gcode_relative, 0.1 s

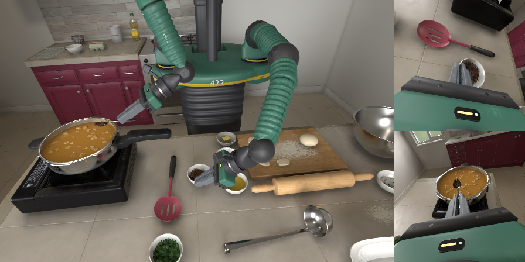R 421 -350 232, 24 -85 -47, -96 -27 0, 6. L 555 -105 36, -22 -68 -70, -97 11 21, 5. Base. Camera 1044 -106 626, -80 1 -60, 5 100 -5

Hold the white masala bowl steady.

T1 G91 G1 X-1.5 Y-17.9 Z0.9 A0.4 B1.8 C-1.6 S0.0
T2 G91 G1 X0.0 Y0.0 Z0.0 A0.0 B0.0 C0.0 S0.1
